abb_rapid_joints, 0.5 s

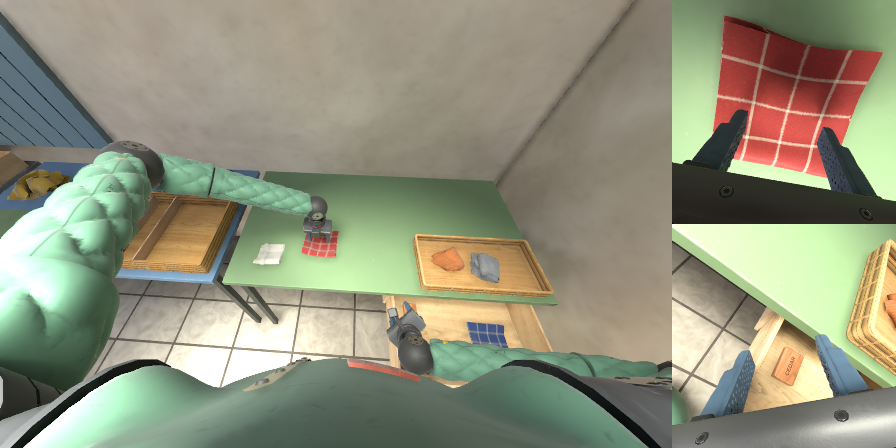R joints 9 57 -80 134 -29 -80 45, 369 -221 865, 71 -8 -70, 47 -68 56, 60. L joints 77 28 -119 97 71 -57 70, 682 73 847, 0 0 -100, -12 -99 0, 69. Torso joints 914. Base. Head 0 52. Camera 137 -3 1666, 61 0 -79, 0 -100 0
T_ROB_R: MoveAbsJ [9.1,57.2,-80.4,134.1,-29.4,-80.5,44.9], vmax, fine, tool0;
T_ROB_R: g_MoveTo 60.2;
T_ROB_L: MoveAbsJ [77.3,28.3,-119.1,97.0,71.2,-57.3,70.3], vmax, fine, tool0;
T_ROB_L: g_MoveTo 68.7;
Set_torso [914.2];
Set_base [0.0,0.0,0.0];
Set_head [0.0,52.1];

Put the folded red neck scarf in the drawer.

T_ROB_R: MoveAbsJ [11.1,50.1,-85.9,129.7,-44.7,-84.5,34.7], vmax, fine, tool0;
T_ROB_R: g_MoveTo 60.7;
T_ROB_L: MoveAbsJ [76.8,28.0,-119.2,96.4,70.9,-57.0,70.3], vmax, fine, tool0;
Set_base [0.0,-0.1,0.0];
Set_head [0.2,52.0];
